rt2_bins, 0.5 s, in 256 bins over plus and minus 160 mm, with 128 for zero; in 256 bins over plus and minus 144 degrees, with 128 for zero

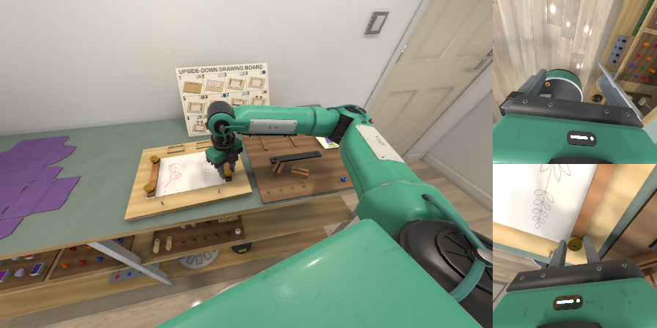R 505 -120 56, 0 0 -100, 38 -92 0, 35. L 200 603 44, 0 -1 -100, 98 -19 0, 110. Base. Head -23 46. Camera 127 -30 488, 64 -28 -72, -39 -92 0

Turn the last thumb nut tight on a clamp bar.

0 128 128 128 128 128 149 255 128 128 128 128 128 128 0 128 128 128 128 128
